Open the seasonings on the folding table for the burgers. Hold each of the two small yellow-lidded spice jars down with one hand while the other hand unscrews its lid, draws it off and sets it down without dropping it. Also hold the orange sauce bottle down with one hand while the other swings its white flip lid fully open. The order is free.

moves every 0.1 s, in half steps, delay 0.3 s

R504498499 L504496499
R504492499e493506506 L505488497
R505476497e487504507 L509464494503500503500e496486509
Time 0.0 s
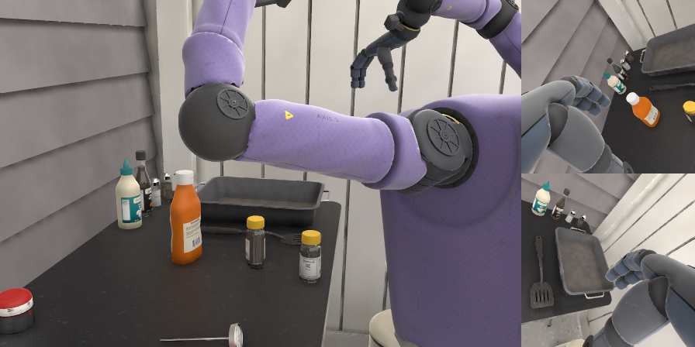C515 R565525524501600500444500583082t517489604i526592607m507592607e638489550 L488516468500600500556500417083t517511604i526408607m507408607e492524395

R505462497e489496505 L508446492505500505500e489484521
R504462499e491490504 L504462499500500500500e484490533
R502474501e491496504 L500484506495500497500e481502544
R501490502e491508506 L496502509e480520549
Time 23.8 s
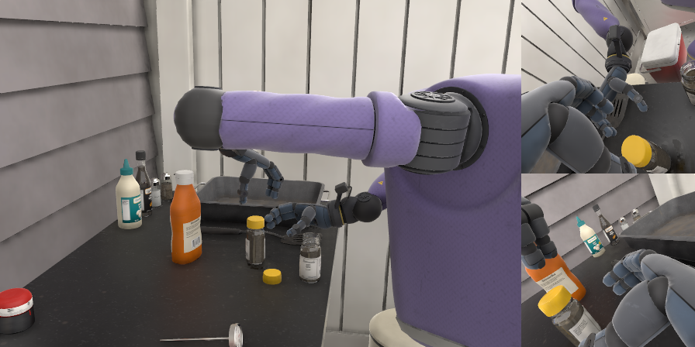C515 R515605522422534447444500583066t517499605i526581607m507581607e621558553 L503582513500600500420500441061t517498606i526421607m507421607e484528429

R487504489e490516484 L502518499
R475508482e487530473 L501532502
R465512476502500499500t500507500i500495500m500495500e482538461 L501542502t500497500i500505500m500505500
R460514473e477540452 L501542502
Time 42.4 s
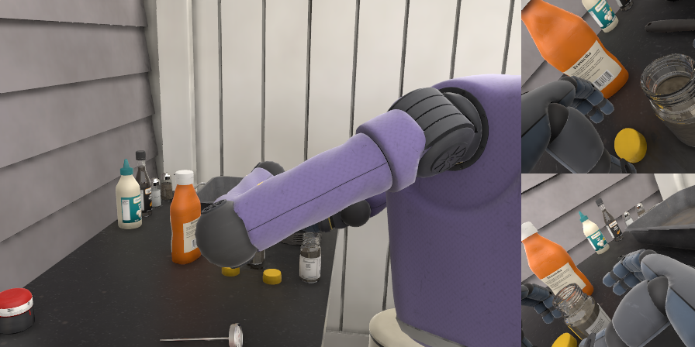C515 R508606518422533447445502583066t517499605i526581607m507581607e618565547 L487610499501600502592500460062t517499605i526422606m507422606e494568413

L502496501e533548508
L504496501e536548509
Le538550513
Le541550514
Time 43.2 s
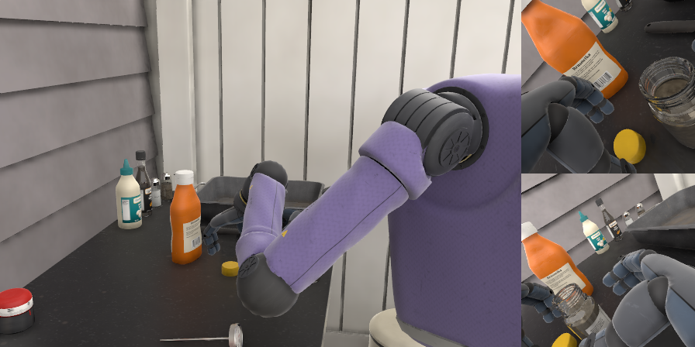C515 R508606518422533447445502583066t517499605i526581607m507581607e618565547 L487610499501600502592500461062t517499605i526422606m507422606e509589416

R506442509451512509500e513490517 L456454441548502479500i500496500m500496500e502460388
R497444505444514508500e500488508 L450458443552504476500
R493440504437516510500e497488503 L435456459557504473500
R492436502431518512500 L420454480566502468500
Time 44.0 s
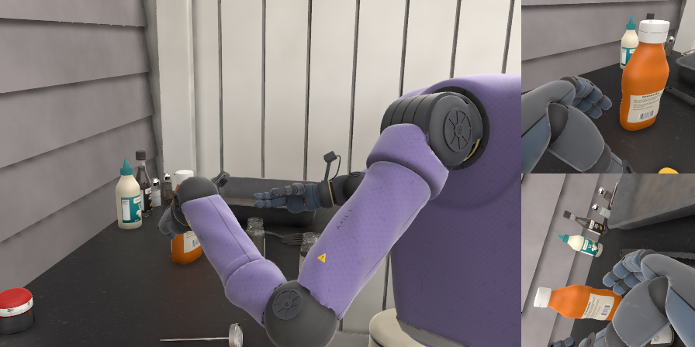C515 R507583521411484458457559569066t517499605i526581607m507581607e621564551 L464594487533567566590499456080t517508605i526412607m507412607e517587392

R495440503424518512500e490508486 L479490530526500487500
R494442502424516512500e484482496 L493494514
R493444504426514511500e480466503 L503496503502500499500
R493448506424514512500e480460503
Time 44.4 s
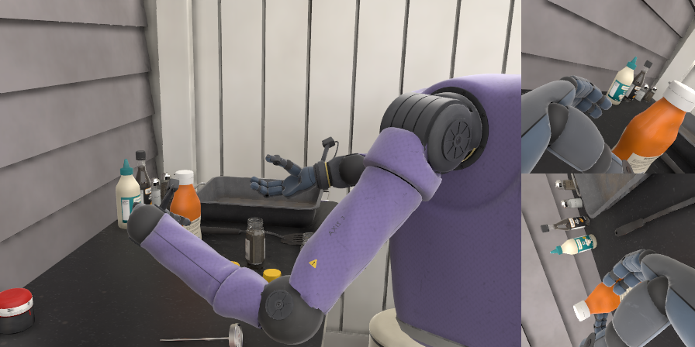C515 R504570523409461487459586530066t517499605i526581607m507581607e621567548 L453590496542535583589500455080t517508605i526412607m507412607e514591407

R493452506422514510500e480460503
R495452505424514510500e482458503 L502496499
R495456505424514510500e485458504
R495458505424512512500e486460504
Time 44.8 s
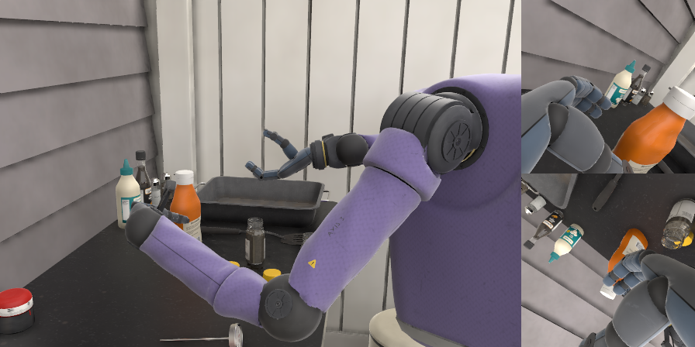C515 R502558525413457521453587483066t517499605i526581607m507581607e617559549 L453590497543534584589500455080t517508605i526412607m507412607e515592408

R493464506423512512500e488462503
R496464507423512512500e490460503
R496468507422512510500e492462502
R496470507422510510500e495466503
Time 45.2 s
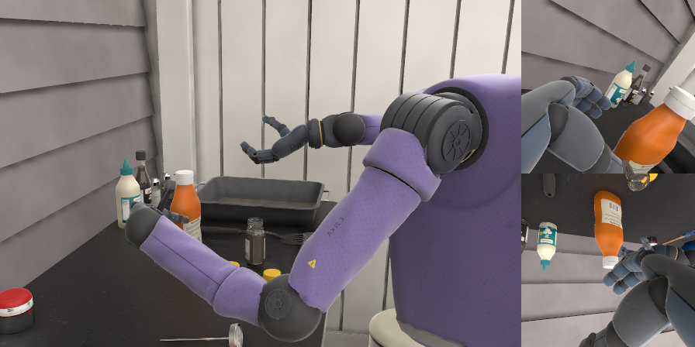C515 R501551527419472551444561444066t517499605i526581607m507581607e614550550 L453590497543534584589500455080t517508605i526412607m507412607e514592408

R496474507423510512500e497470503
R496476509424510512500e499472504
R498480509424508512500e501476504
R499484511423508512500e503480505
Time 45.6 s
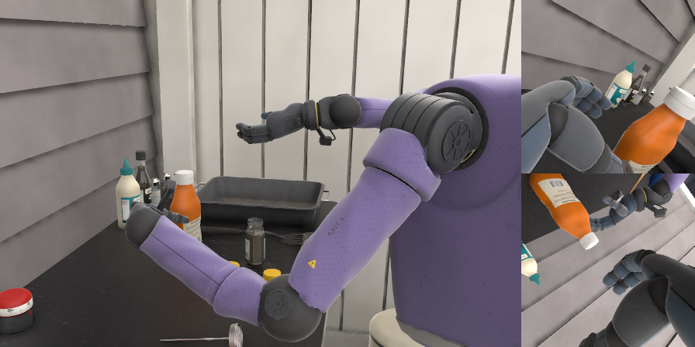C515 R499546529425502566435517426066t517499605i526581607m507581607e612542550 L453590497543534584589500455080t517508605i526412607m507412607e514592408

R499486511423508512500e503484505
R497488511423508512500e501488504
R497490511423508512500e503492503
R499492513423508512500e505500505
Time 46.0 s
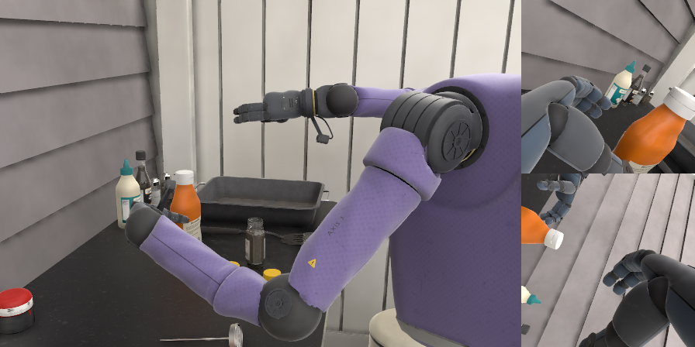C515 R498543531428534560431469435066t517499605i526581607m507581607e613538552 L453590497543534584589500455080t517508605i526412607m507412607e514592408

R500494515423508512500e505504505
R498498517423508514500e505508505
R500500515423506514500e503512503
R500502515423506514500e505516503
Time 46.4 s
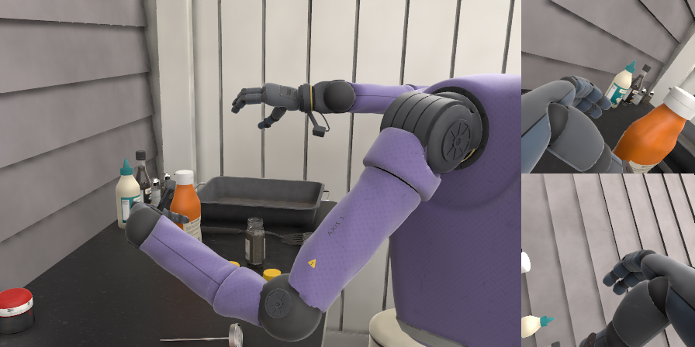C515 R497543534427558536432434469066t517499605i526581607m507581607e615537553 L453590497543534584589500455080t517508605i526412607m507412607e514592408

R500504516424506516500e504520501
R500506516424506516500e504528499
R503508518424506516500e504530499
R503508518425504515500e503532497
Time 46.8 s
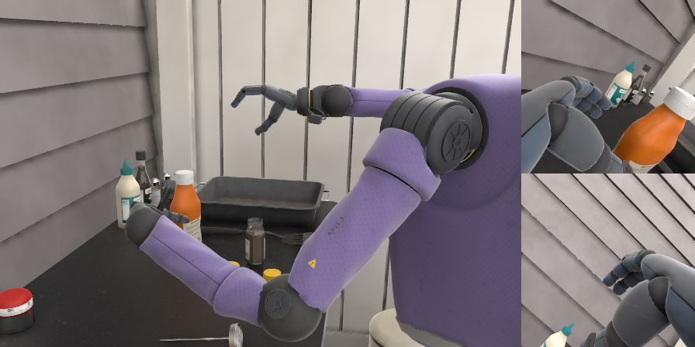C515 R496544536422562504439422515066t517499605i526581607m507581607e616540554 L453590497543534584589500455080t517508605i526412607m507412607e514592408

R502506516439504512500e500528494
R503504510457504509500e498522494
R503502503475502507500e497512497
R502500501490500503500
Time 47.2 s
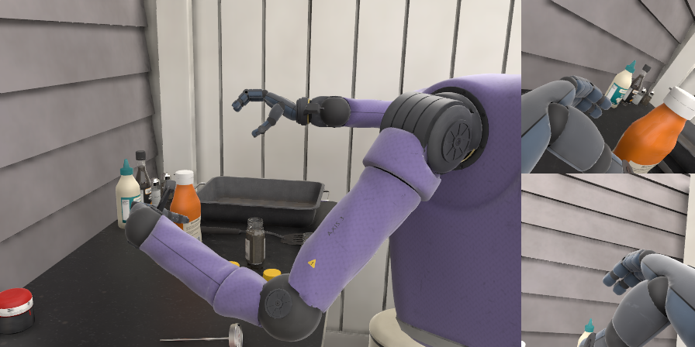C515 R495546540416549477447437557066t517499605i526581607m507581607e617546554 L453590497543534584589500455080t517508605i526412607m507412607e514591408

R502496499498500501500
hold
hold
hold
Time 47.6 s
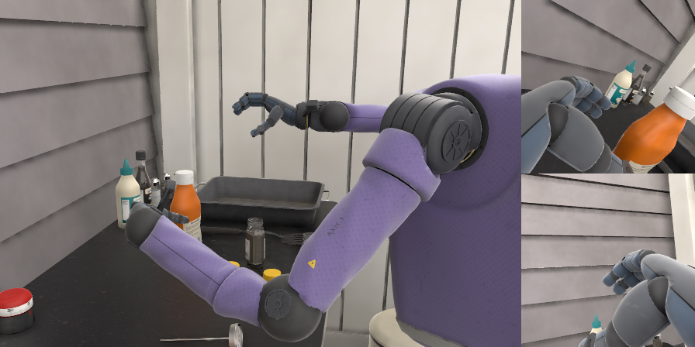C515 R495546540414544472449442564066t517499605i526581607m507581607e617548554 L453590497543534584589500455080t517508605i526412607m507412607e514592408

hold
R506498498
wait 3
L504500507
L507504517
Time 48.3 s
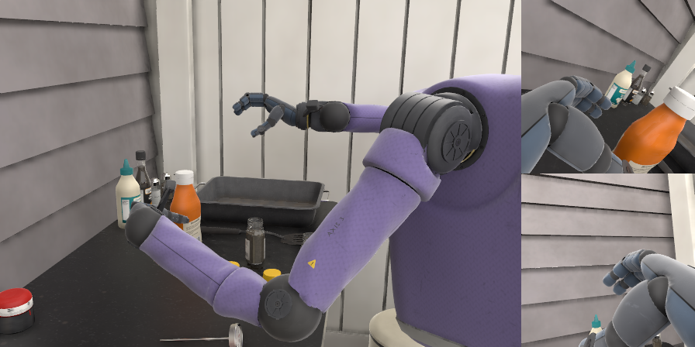C515 R495546540414544472450442564066t517499605i526581607m507581607e617548554 L453590497543534584589500455080t517508605i526412607m507412607e514592408

L510508530
L515512542
L520514546
L523514548t500494500i500505500m500505500
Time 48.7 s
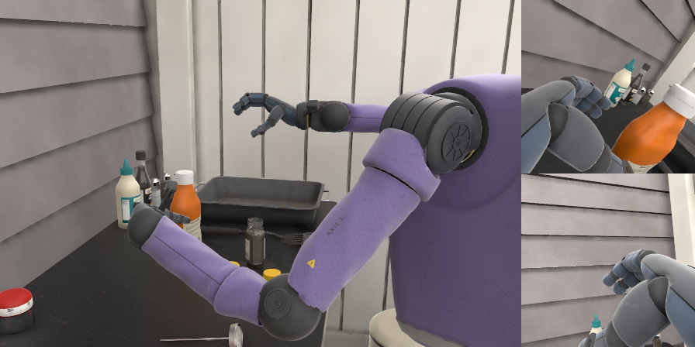C515 R495546540414544472450442564066t517499605i526581607m507581607e617548554 L454592501543534584589500455080t517508605i526412607m507412607e514592410

L524514543
L521510534
L513506519t500495500i500505500m500505500
L509500510t500494500i500505500m500505500
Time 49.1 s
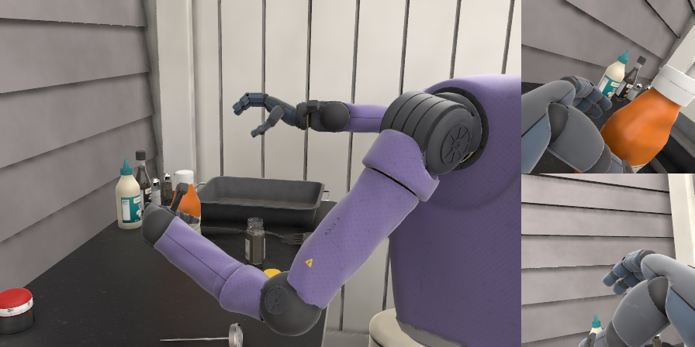C515 R495546540414544472450442564066t517499605i526581607m507581607e617548554 L458595511543534584589499455072t517503606i526415607m507415607e516595416

Lt500494500i500505500m500505500
L502496499501500502500t500494500i500505500m500505500
Lt500494500i500505500m500505500
L502496499t500495500i500505500m500505500
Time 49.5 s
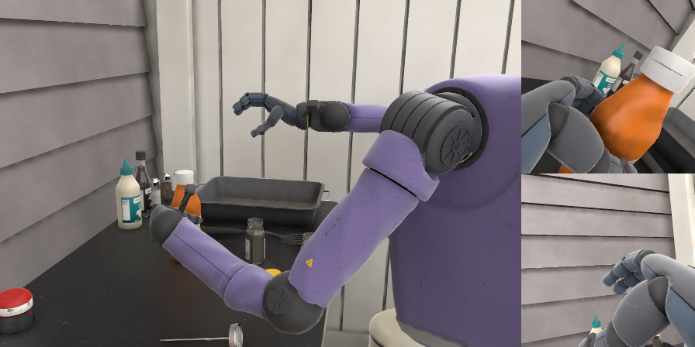C515 R495546540414544472450442564066t517499605i526581607m507581607e617548554 L459597514543534584589499455061t517497605i526421607m507421607e516595418

Lt500499500i500505500m500505500
Lt500501500i500505500m500505500
Lt500501500i500505500m500505500
Li500505500m500505500
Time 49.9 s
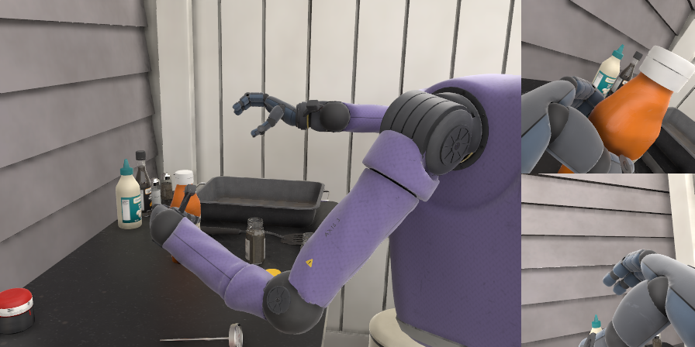C515 R495546540414544472450442564066t517499605i526581607m507581607e617548554 L459597514542534584589500455052t517493605i526426607m507426607e516595418

Li500505500m500505500
Li500505500m500505500
Li500499500m500505500
Li500499500m500505500
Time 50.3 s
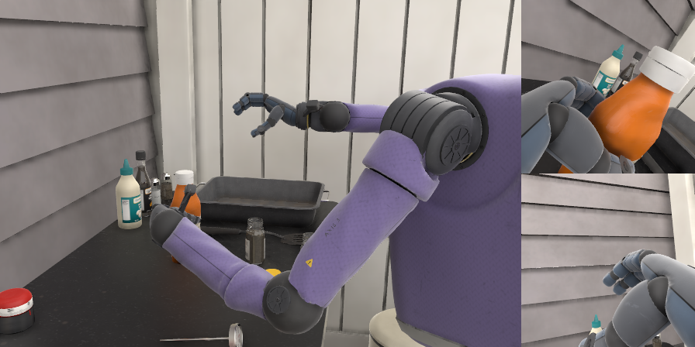C515 R495546540414544472450442564066t517499605i526581607m507581607e617548554 L459597514542534584589500455048t517495605i526432607m507432607e516595418

Lm500506499
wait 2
Rt507504501i500503500m500503500
Rt532522499i500515499m500515499 Lt500497501i500501500m500501500
Rt548546486i500533491m500533491 Lt500494500i500503499m500502499
Rt542564470i500541482m500541482
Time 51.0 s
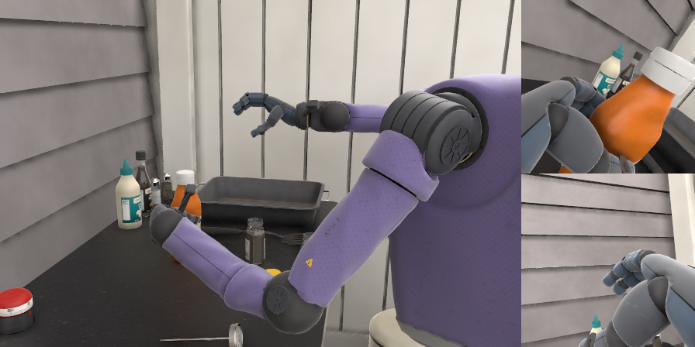C515 R495546540414544472450442564066t518500605i526581607m507581607e617548554 L459597514542534584589500455047t516496605i526433607m507433607e516595418

Rt510570460i500534480m500534480
Rt489552467 Li500504499
Rt482530480i500509491m500509491
Rt490511493i500499500m500499500
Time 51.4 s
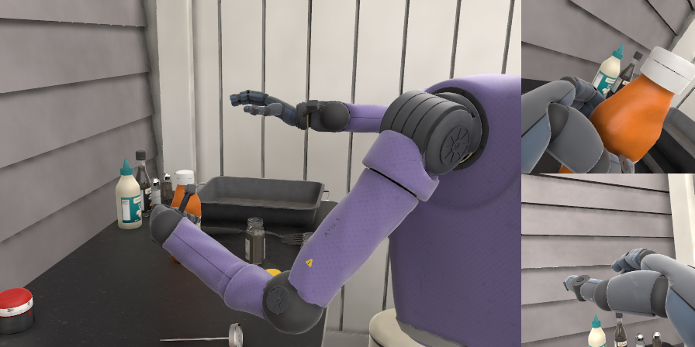C515 R495546540415544472450442564047t570558582i526621593m507621593e617548554 L459597514542534584589500455046t516494605i526433606m507433606e516595418

Rt493503499i500480517m500480517
Rt494499503i500451527m500451527
Rt491499503i500428521m500428521
Rt490499502i500435508m500435507
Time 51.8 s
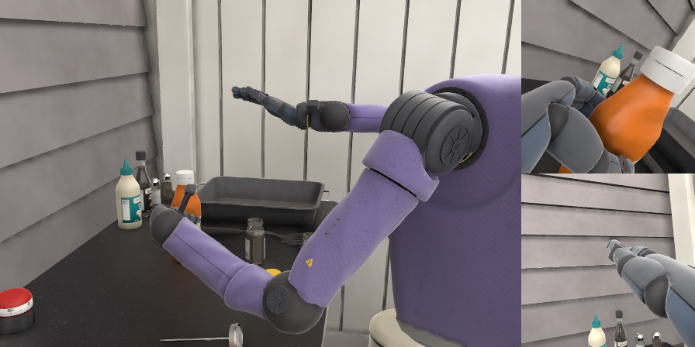C515 R495546540414544472450442564022t554587563i526625590m507625590e617548554 L459597514542534584589500455046t516495605i526433606m507433606e516595418

Rt490500502m500458497
Ri500481496m500478495
Rt498499498i500493498m500489496
Rt500499499i500493497m500493497
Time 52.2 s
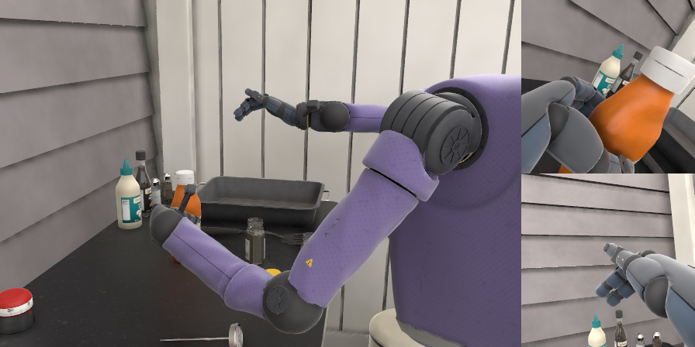C515 R495546540414544472450442564000t547586568i526552611m507552611e617548554 L459597514542534584589500455046t516495605i526433606m507433606e516595418

L504492499t501482499i500513497m500507499
L504486499t502468494i500522493m500513497
L504476499500504500500t504460490i500527490m500515496
L504462501500510500500
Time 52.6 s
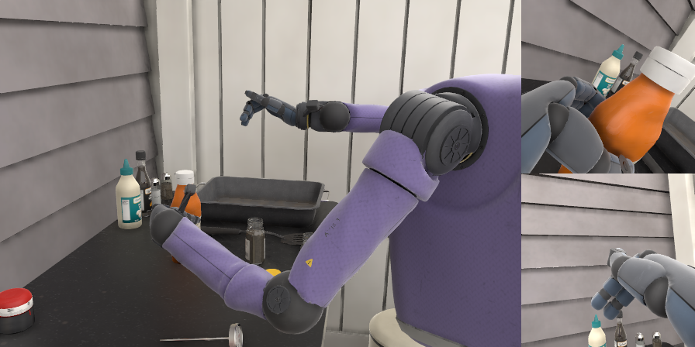C515 R495546540415544472449442564000t544585567i526542607m507542607e617548554 L459597514542534584589500455045t516494605i526433606m507433606e516595418

R504496499 L510456506502518499500t507460490i500527490m500516496
L521464509502528499500t508460489
L533476514500534500500i500527489
L544486519500538500500
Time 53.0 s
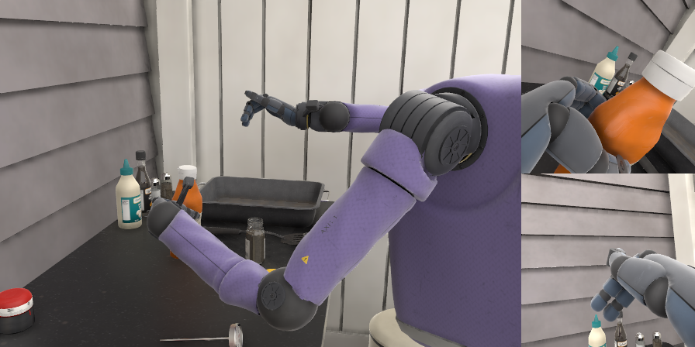C515 R495546540414544472450442564000t544584567i526541607m507541607e617548554 L460591515549534580585499448043t513493605i526435606m507435606e513593418

L549492520500538500500
L549494522500538500500
L549496522500538500500
L549500522500538500500
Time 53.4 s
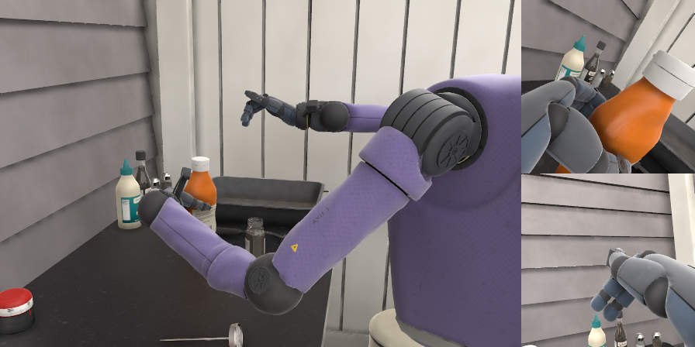C515 R495546540414544472450442564000t544584567i526541607m507541607e617548554 L469589519569534564568500426043t514493605i526435607m507435607e509590424

L544506519500536500500
L539512516500532500500t509460489
R499506496 L532518512500526500500
R492522494e488510485 L520522507500516500500
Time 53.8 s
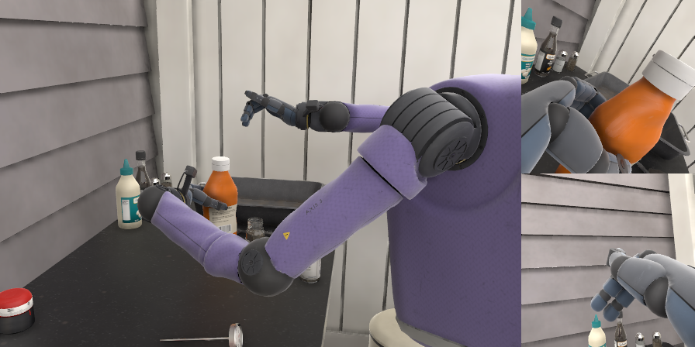C515 R495546540414544472450442564000t544584567i526541607m507541607e617548554 L480590523584534541544500410043t514493605i526435607m507435607e506586434

R479548491e478518473 L509522504500508500500
R468574488e466540451 L504516501
R465584484e463552437 L504510499
R470572487e465546437 L503508497
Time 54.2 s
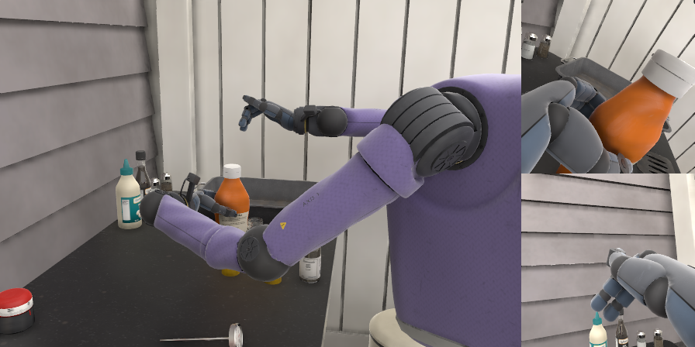C515 R492552539414544472450442564000t544584567i526541607m507541607e615550551 L485596525589534529531501405043t515493606i526435607m507435607e506585440

R481552491500500500500e474532449
R493526496e486518471
R499504498e495508487 L505506497
Re497502495
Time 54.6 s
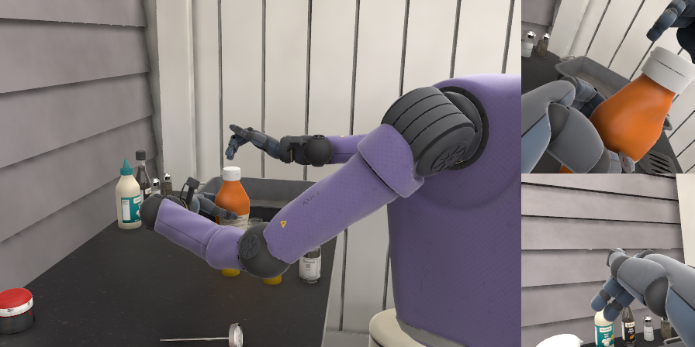C515 R485568537414543472449442564000t544584567i526541606m507541606e608559539 L484597526589534530531501405043t518493606i526435607m507435607e506585441

hold
hold
hold
hold
R506494500
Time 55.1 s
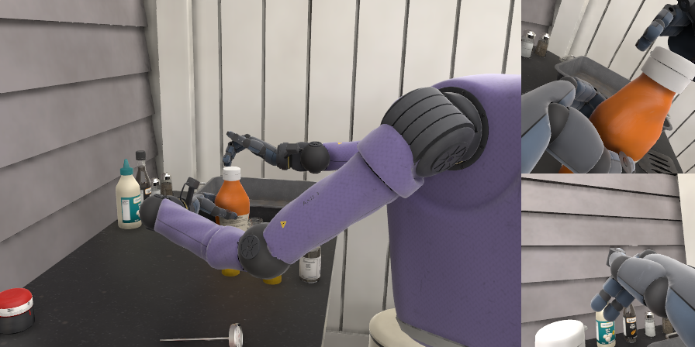C515 R484569536414543472450442564000t544584567i526541606m507541606e608560537 L484597526589534530531501405043t518493606i526435607m507435607e506585441

hold
R504494499 Lt504460489i500527489
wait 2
R507504496 L505504497
R510514491
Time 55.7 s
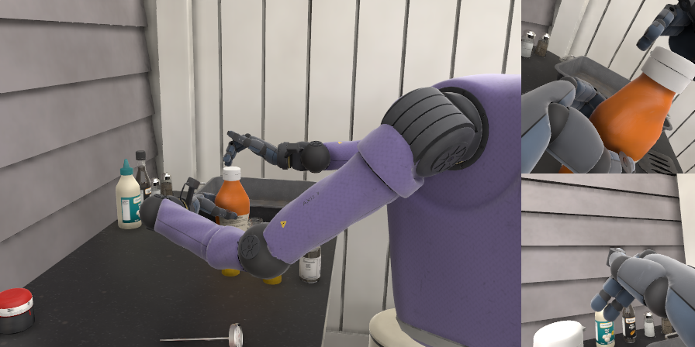C515 R484569537414543472450442564000t544584567i526541606m507541606e608560538 L484597526589534530531501405043t518493606i526435607m507435607e506585441

R512522489 L505502497
R511526487
R510518483e500510494
R509508481e501498502
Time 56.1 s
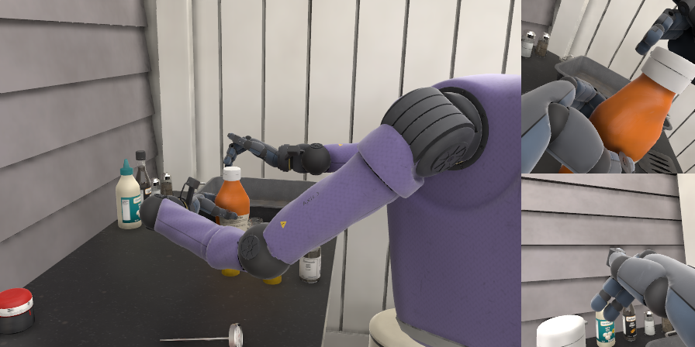C515 R485571535414543472450442564000t544584567i526541606m507541606e609563537 L484597526589534529531501405043t518493606i526435607m507435607e506585441

R508500483
R509498485
R507492488 Lt504460489m500515496
R504486491
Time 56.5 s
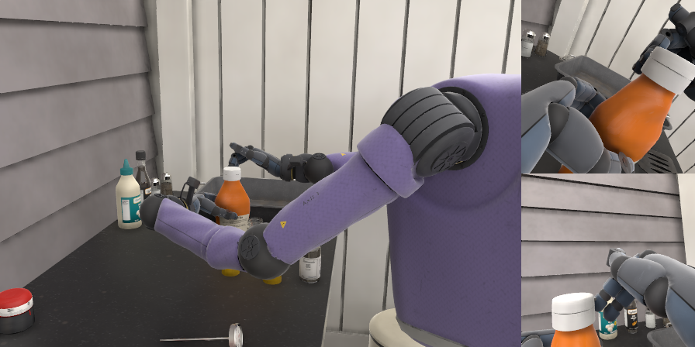C515 R487576532414543472450442564000t544584567i526541607m507541607e609564537 L484596525589534529531501405043t517493606i526435607m507435607e506585440

R502484493 L502504499
R504482493i500498500
R506480490
R506478490i500498499
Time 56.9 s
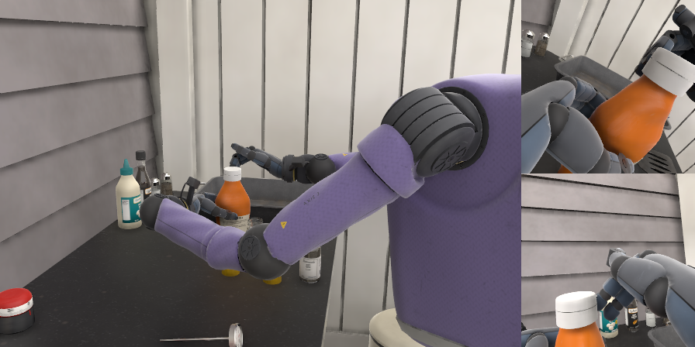C515 R487575531414544472450442564000t544584567i526542607m507542607e610564538 L485596525589534529531501405043t517494605i526436607m507436607e506585440

R504484491i500497499
R504486493
R504480493i500499500
R506476490i500501500
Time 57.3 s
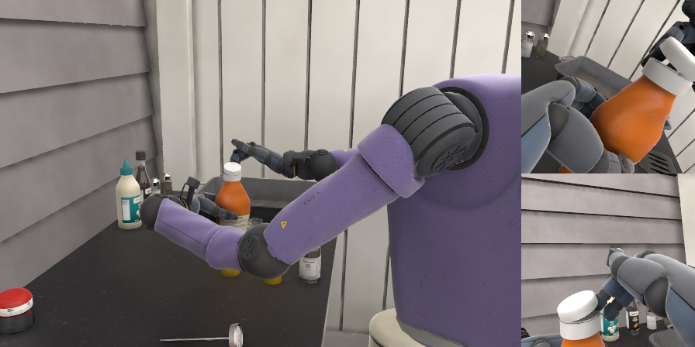C515 R488572530414543472450442564000t544584567i526541607m507541607e610562539 L484596525589534529531501405043t517494606i526435607m507436607e506585441

R508476481
R510480477
R513484472e500490506
R514490467e499494502
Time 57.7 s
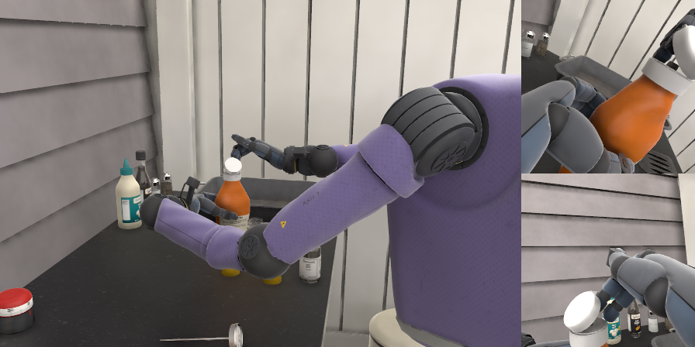C515 R488569528414544472450442564000t544584567i526540606m507540606e610560541 L484596525589534529531501405043t517494606i526435607m507436607e506585441

R512498466e499504496
R512506468e500510494
R510508475
R509508485
